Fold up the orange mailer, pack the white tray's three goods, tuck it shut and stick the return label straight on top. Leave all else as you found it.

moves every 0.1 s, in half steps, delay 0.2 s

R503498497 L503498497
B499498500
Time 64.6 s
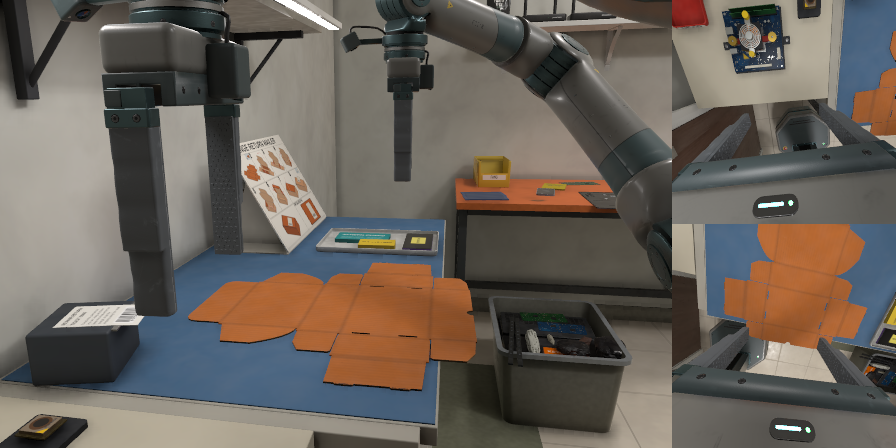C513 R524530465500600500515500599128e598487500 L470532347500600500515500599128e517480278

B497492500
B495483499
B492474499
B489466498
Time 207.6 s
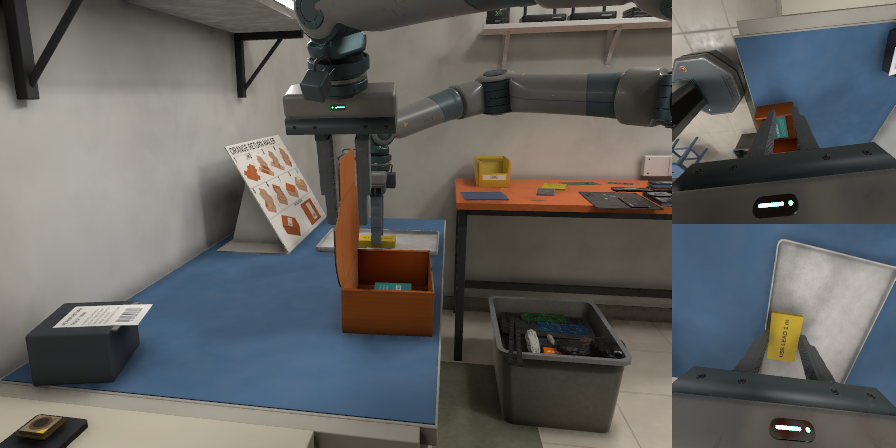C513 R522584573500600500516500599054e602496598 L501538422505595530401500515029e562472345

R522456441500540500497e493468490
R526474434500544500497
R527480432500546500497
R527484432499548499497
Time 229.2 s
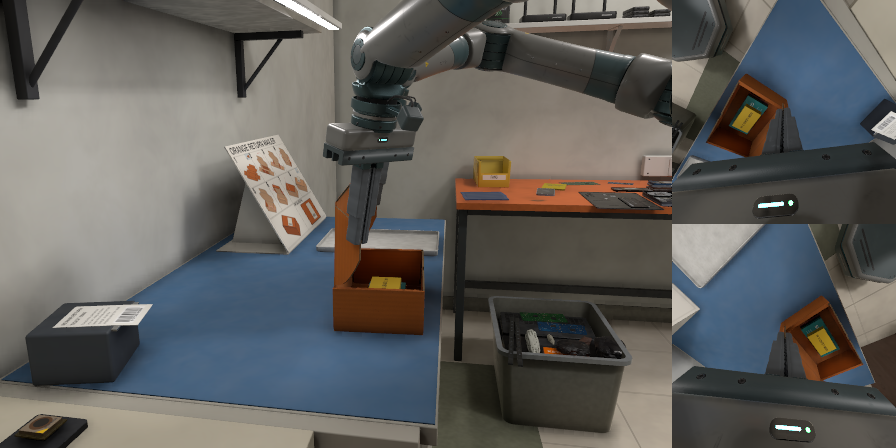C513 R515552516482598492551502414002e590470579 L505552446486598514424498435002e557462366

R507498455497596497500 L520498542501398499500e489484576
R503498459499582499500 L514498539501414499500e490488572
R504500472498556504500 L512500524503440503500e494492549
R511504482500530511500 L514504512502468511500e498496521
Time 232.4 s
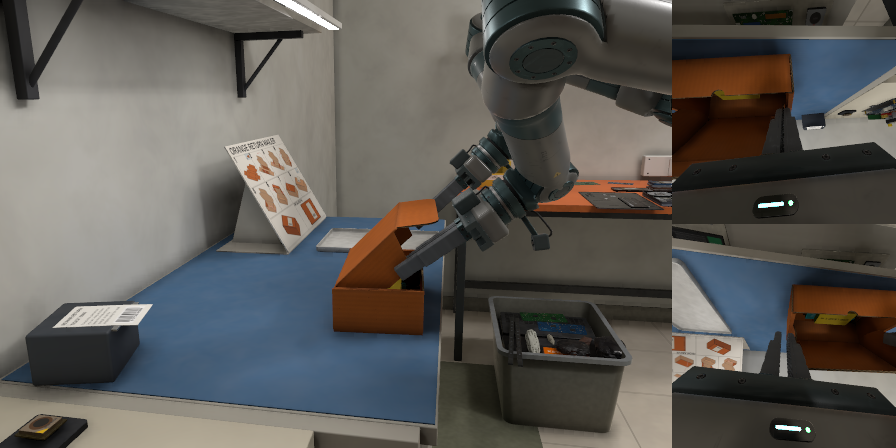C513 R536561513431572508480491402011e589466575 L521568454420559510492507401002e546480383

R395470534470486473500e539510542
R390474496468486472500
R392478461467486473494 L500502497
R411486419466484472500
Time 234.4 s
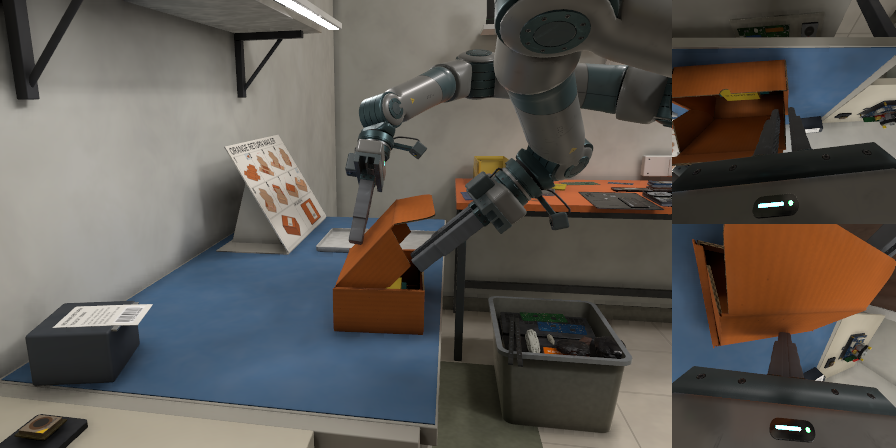C513 R505563484478584450488447416000e582486573 L528563450425566509492505400015e548475380

L512406440519510471500
L522392485522512468500
L526390528524512467491
L531412575524514467500e530452488
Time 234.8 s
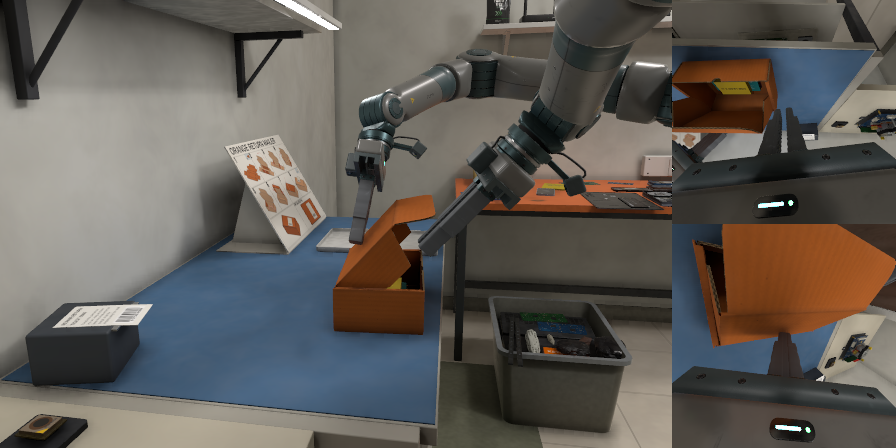C513 R505563484478584450488447416000e582486573 L529551438437575518490515402009e560468352

L530442609522512468500e494460538
L529472628519512471500e467474577
L528490635516508477500e454486595
L525506627512506483500e450496604
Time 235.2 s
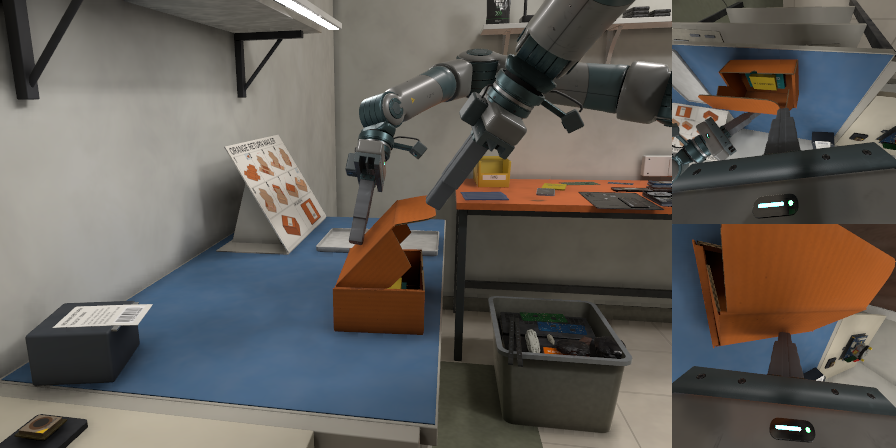C513 R505563484478584450488447416000e582486573 L533538450453582532487530405000e568460345

L521514614507504490500e452502604
L517516586
L512512557
L507506529
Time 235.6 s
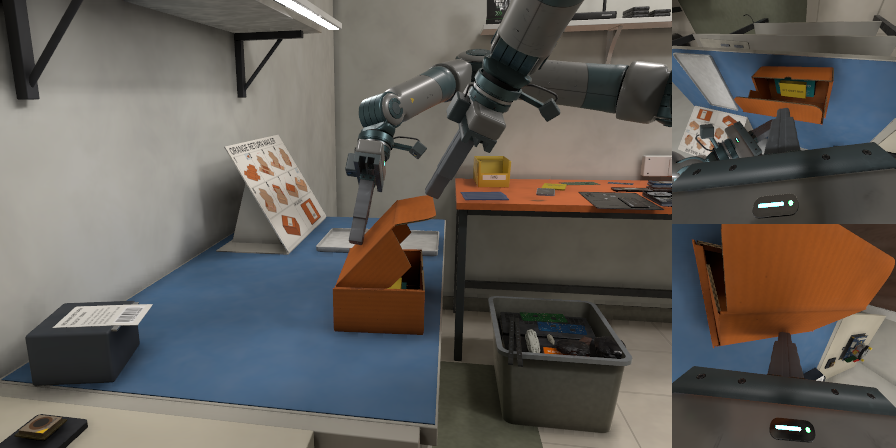C513 R505563484478584450488447416000e581486572 L537539471462584539487537408000e560458361

hold
hold
hold
L494494503
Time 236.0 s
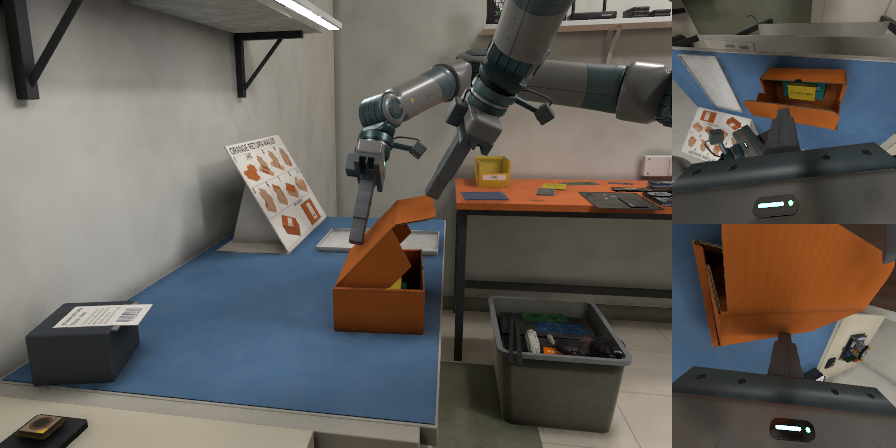C513 R505563484478584450488447416000e582486573 L538540476463584539487537408000e557458369

L488492505501498499500
L490510504
R504504499 L497536503e485524511
R500502500 L500566500500500500500e478540512
R497502500500498500500 L496580501e474554516
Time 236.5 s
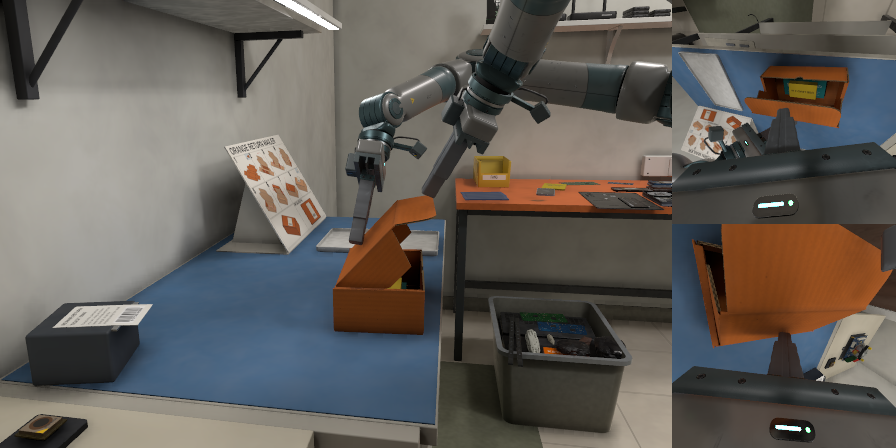C513 R505563484478584450488447416000e582486573 L536540477463584539488538408000e557459369

L487576504e474556516
R500504500500498500500 L480560508e478546518
L473544509
L467536509
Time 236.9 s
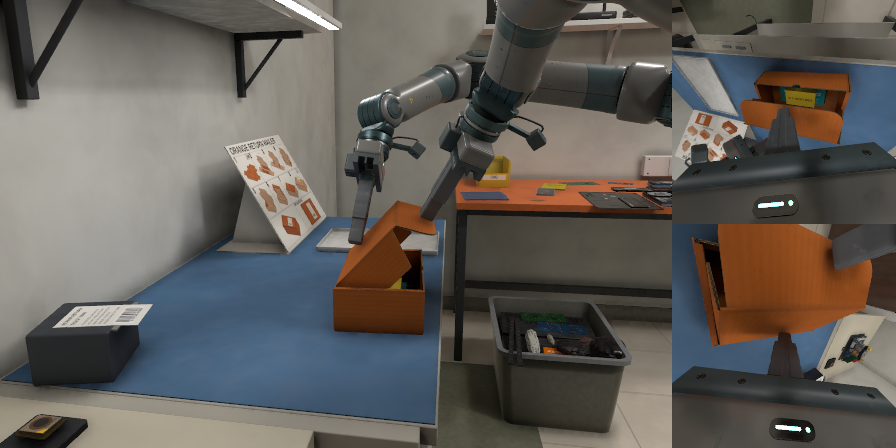C513 R505563484479584450488447416000e581487572 L535551477463584540488538408000e553466371

R503502500 L461528509
R504502502 L464524509
R507506502 L479528506
R511512500 L496534501e491526508
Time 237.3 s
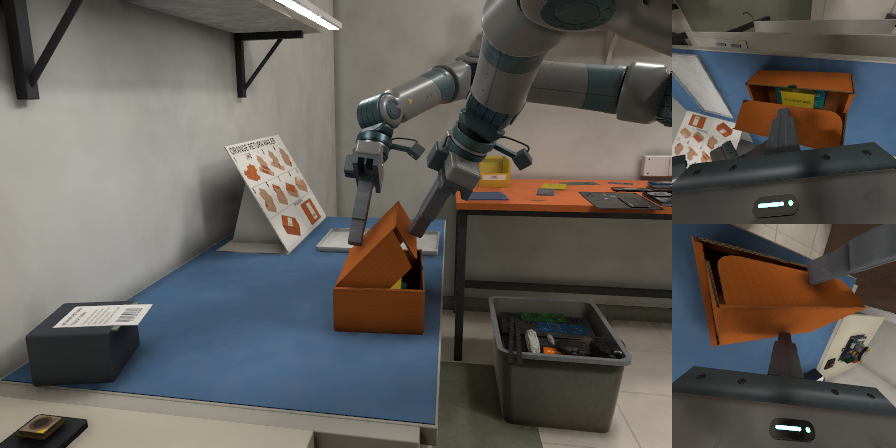C513 R505564483479584450489447416000e581487572 L530558478463584539488538408000e551471372

R516518499 L513540499e490530507
R517522501 L521540497e490532507
R517524498 L527542497e490534507
R517524498 L527538497
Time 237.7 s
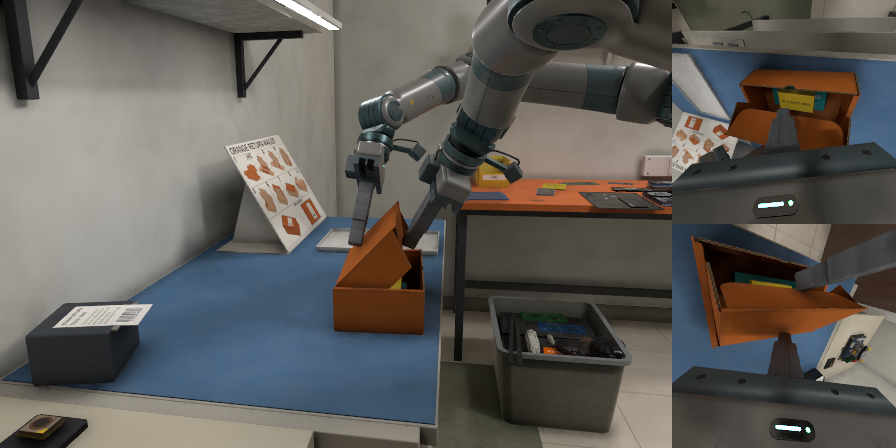C513 R505564484478584450489446416000e582487573 L529563479463584539488538408000e550475373

L520526498
L510514499
hold
hold
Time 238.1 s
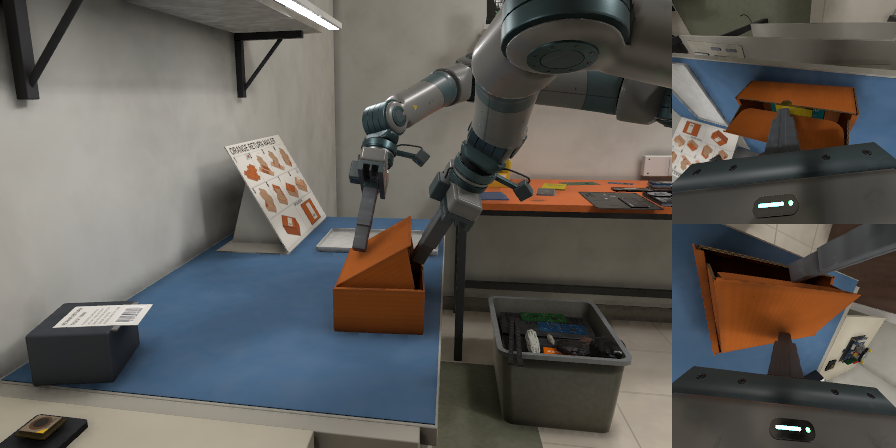C513 R507567483478583449489446416000e582488574 L533570478463584539488538408000e548480374

hold
R507514499501502499500 L507496499
R510518499503504497500 L519494496
R510522499507504496500 L534486493
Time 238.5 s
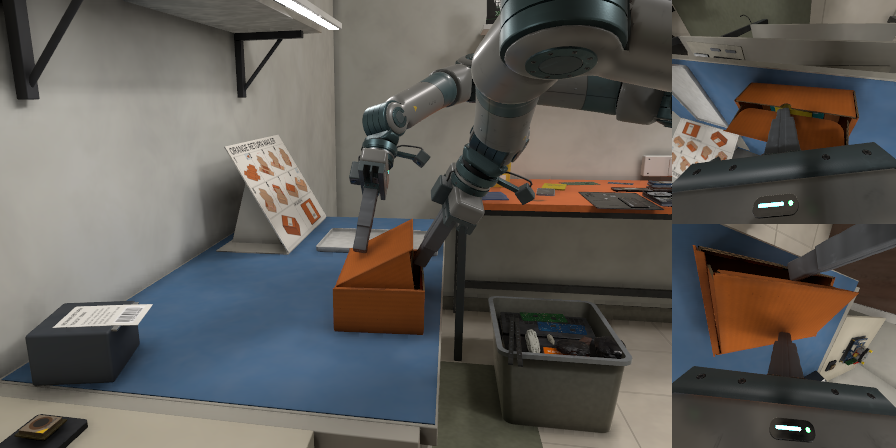C513 R507567483478583449489446416000e582488574 L533571478463584539488538408000e548481374

R509524497513502496500 L547474486e506484497
R506524497519500496500 L554454467e515466472
R504524499521500497500 L552440444499502501510e527452450
R503524497524500497500 L520448430488510505506e532446440
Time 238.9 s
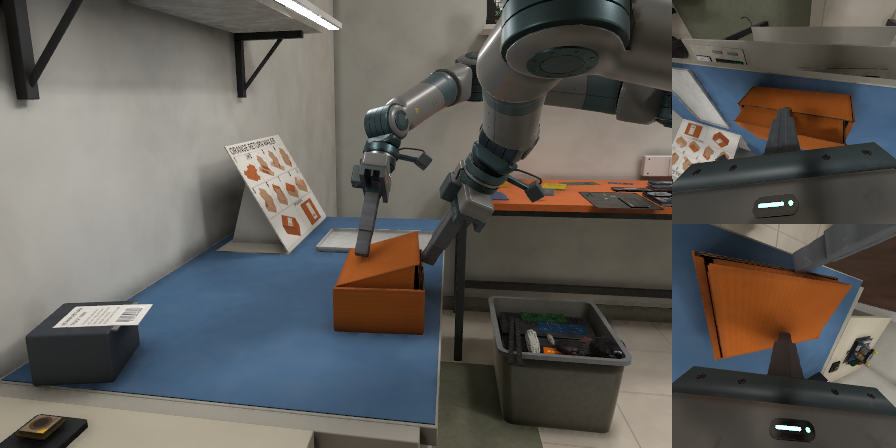C513 R508569483479585452486449415000e581487572 L538569477463584539488538408000e548480374

R501522499524500497500 L480468426480520511508e534444452
R501518499524500497500 L450484429471526513500e530450464
R501514499520500498500 L437490433468530516504e526454473
R501512499514500498500 L433492434465530516500
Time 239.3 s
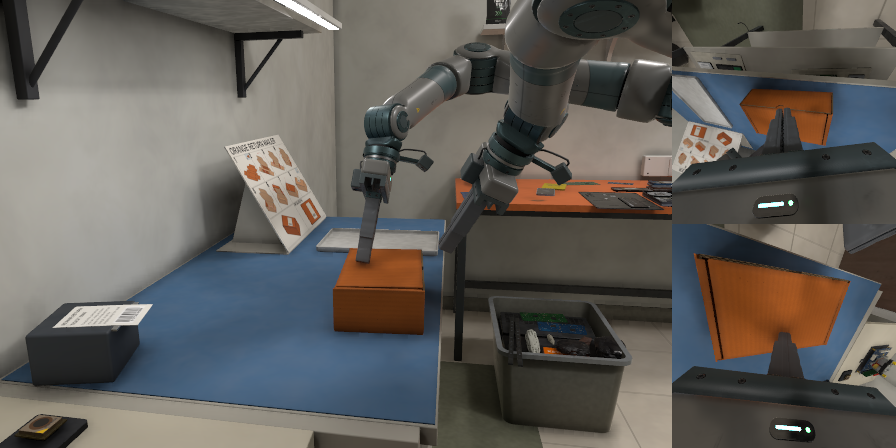C513 R508572483480591463486460409000e578483565 L542561467462585537482533407005e553472365

R501504499 L429494438465530516504
R501480501503496500500 L423496443465530516500
R503454503503490500500 L417498449467530517500e505502490
R503448509504478502500 L410500456467530517500e497510497
